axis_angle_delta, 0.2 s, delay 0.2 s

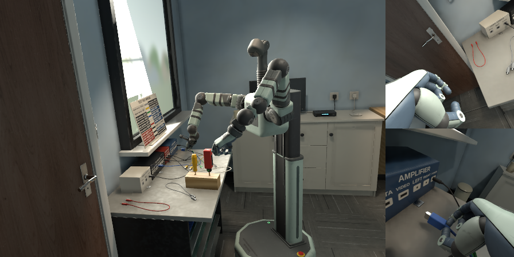R 425 -507 45, 44 -24 -87, -48 -88 0, 0, tips 14 30 90, 16 44 92, 6 37 55, -8 35 49. L 480 384 306, -3 -17 -98, -99 16 0, 10, tips 15 -24 90, 14 -55 91, 5 -37 62, -8 -34 56. Base. Camera 898 1466 739, -26 -93 -25, -95 28 -8

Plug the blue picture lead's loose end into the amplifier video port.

right position: -0.5 0.2 0.5; rotation: 0.96 -0.25 -0.08 17.0; gripper: 0.0; thumb: 0.1 0.5 -0.2; index: 0.1 -0.4 -0.2; middle: 0.0 0.0 0.1; ring: 0.0 0.1 -0.1
left position: 0.0 0.0 0.0; gripper: 0.9; thumb: 0.0 0.0 0.0; index: 0.0 0.0 0.0; middle: 0.0 0.0 0.0; ring: 0.0 -0.1 0.0
base: 0.0 0.0 0.0
